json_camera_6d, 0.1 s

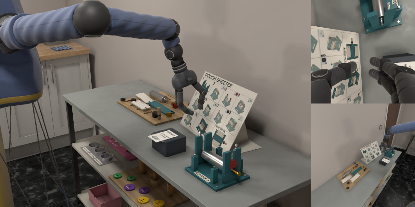R 169 19 1719, 36 89 30, -90 41 -15, 27, tips 0 -26 176, 15 24 178, -15 24 178. Base. Camera 812, -3 -94 -34
{"arm": {"position": [0.169, 0.019, 1.719], "rotation": [0.255, 0.212, -0.944, -0.898, 0.413, -0.150], "gripper": 0.027, "thumb": [0.000, -0.026, 0.176], "index": [0.015, 0.024, 0.178], "middle": [-0.015, 0.024, 0.178]}, "base": [0.000, 0.000, 0.000]}

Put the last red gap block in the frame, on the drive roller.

{"arm": {"position": [0.158, 0.010, 1.758], "rotation": [0.405, 0.158, -0.901, -0.842, 0.449, -0.300], "gripper": 0.027, "thumb": [0.000, -0.026, 0.176], "index": [0.015, 0.025, 0.178], "middle": [-0.015, 0.025, 0.178]}, "base": [0.000, 0.000, 0.000]}
